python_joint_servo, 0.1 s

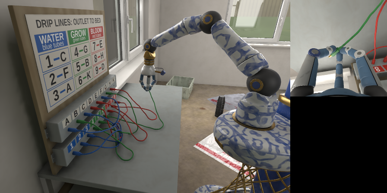R joints 66 46 26 77 -20 59 -61, 429 -433 126, 5 -2 -100, 92 40 4, 7, tips 0 -16 146, 8 8 145, -5 6 143. Torso joints 513. Base. Camera 632 582 529, -17 -90 -40, -98 18 0
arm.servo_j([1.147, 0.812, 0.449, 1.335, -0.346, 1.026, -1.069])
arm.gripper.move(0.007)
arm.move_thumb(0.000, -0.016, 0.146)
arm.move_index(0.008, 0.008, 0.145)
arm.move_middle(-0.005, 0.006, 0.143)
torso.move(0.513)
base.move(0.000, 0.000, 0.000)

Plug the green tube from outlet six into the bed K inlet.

arm.servo_j([1.151, 0.800, 0.524, 1.312, -0.377, 1.059, -1.293])
arm.gripper.move(0.000)
arm.move_thumb(0.000, 0.004, 0.136)
arm.move_index(-0.011, -0.006, 0.131)
arm.move_middle(0.009, -0.005, 0.132)
